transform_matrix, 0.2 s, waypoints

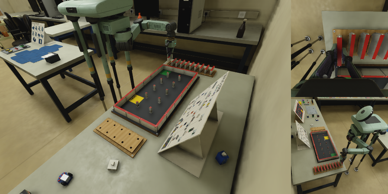R 479 299 838, 0 0 -100, 100 0 0, 11. Base. Camera 1021 -807 1382, -48 60 -64, 82 57 -7
matrix: -0.004 1.000 -0.001 0.479 1.000 0.004 0.004 0.299 0.004 -0.001 -1.000 0.838; gripper: 0.011
base: 0.000 0.000 0.000

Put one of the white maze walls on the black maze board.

matrix: -0.143 0.990 -0.001 0.484 0.990 0.143 0.004 0.275 0.004 -0.001 -1.000 0.872; gripper: 0.000
